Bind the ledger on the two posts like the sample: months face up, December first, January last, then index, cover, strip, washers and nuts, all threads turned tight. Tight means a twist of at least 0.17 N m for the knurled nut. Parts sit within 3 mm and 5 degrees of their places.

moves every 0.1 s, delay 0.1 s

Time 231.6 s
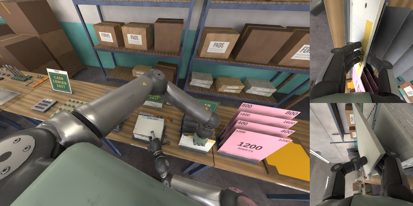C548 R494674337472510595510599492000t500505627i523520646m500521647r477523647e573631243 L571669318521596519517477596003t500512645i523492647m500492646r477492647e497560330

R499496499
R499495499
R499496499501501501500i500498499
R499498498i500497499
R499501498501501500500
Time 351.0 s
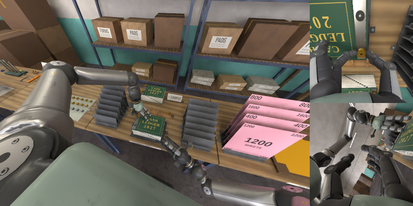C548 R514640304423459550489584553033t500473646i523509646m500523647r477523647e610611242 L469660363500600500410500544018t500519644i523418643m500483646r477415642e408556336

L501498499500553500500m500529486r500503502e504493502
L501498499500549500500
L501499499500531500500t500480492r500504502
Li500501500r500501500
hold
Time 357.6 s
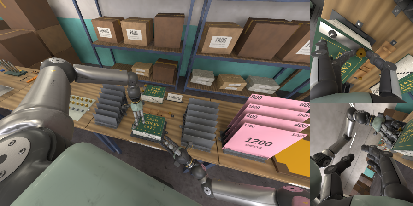C548 R514639304423459550489584553033t500473646i523509646m500523647r477523647e610611242 L469659363500600500472500596022t500521644i523414642m500481647r477417642e408554336

L500499499500485500500t500504500m500497499
L500499499500475500500m500497500e502499501
L500499499500463500500t500502500i500495496m500497500r500494497
L501499499501454500500i500492494r500489493
L500499498500449501500t500501501i500488491r500487491
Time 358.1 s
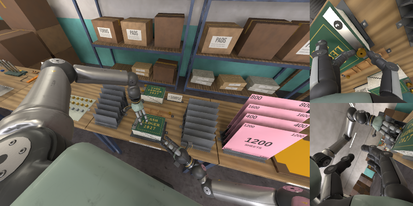C548 R514640304423459550489584553033t500473646i523509646m500523647r477523647e610611242 L469660363501600500439500579029t500524644i523413641m500478646r477415642e408555336

L500499498500449500500i500488491m500499501r500488491
L500499499500448500500i500491493r500491493e502504501
L500499499500449500500
L500498499500448500500i500497498r500497497
L500499498500448500500
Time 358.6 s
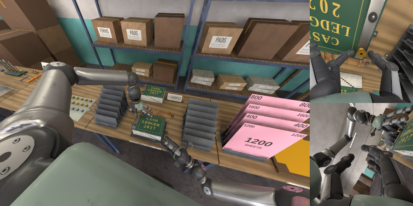C548 R514640304423459550489584553033t500473646i523509646m500523647r477523647e610611242 L469660363500600500400500495032t500525645i523399631m500476647r477399631e407557336

L500499499500449500500
L500499499500449500500e501503500
L500499499501449500500i500498498
L501499498501448500500
L500500498500448500500
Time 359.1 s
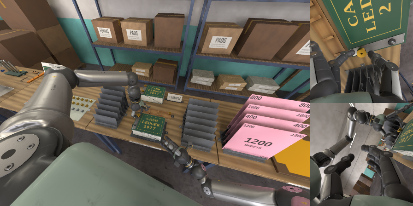C548 R514640304423459550489584553033t500473646i523509646m500523647r477523647e610611242 L469660363500600500447500415032t500526645i523399631m500476647r477398629e407561335

L500499499500453500500e502503501
L500499499500470500500
L501498499500490500500
hold
L501499498500500500500
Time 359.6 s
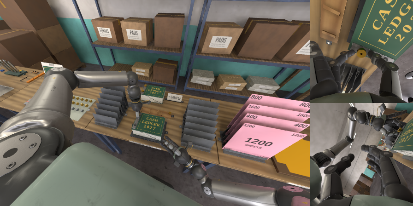C548 R514640304423459550489584553033t500473646i523509646m500523647r477523647e610611242 L469660363500600500510500401032t500526645i523399631m500476647r477398629e406562335

hold
Lt500498500i500498498m500503500
L500499499500501500500t500495500m500506500
L500499499500503500500t500495500
L500499499500503500500t500495500i500498498m500506500
L500499498501503500500t500495500m500501500
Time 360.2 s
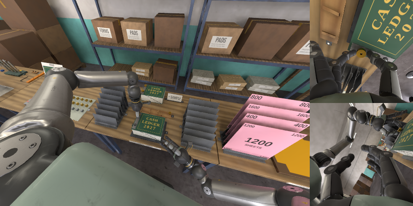C548 R514640304423459550489584553033t500473646i523509646m500523647r477523647e610611242 L469660363500600499508499400024t500522645i523399631m500480647r477398629e407562335

L500499498501504500500t500494498i500499499m500510496r500500501
L500499499500505500500t500488495i500501501m500521491r500503502
L500499499500510500500t500484492i500505504m500529486r500506505
L500499498500518500500t500485493i500507505m500526488r500506505
L500499498500533500500t500484494i500507505r500506505
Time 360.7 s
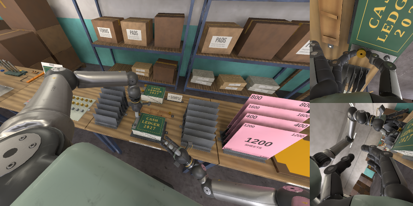C548 R514640304423459550489584553033t500473646i523509646m500523647r477523647e610611242 L469660363500600500494500400019t500519644i523403634m500483646r477401632e406562335

L500499498500545500500t500484494i500507505m500527488r500506505
L500498498500551501500t500483493i500507504m500528487r500507505e505493503
L500498499500553501500i500507504r500507504
L500499499500554500500i500506503r500507504
L500499498500553500500i500506503r500507504
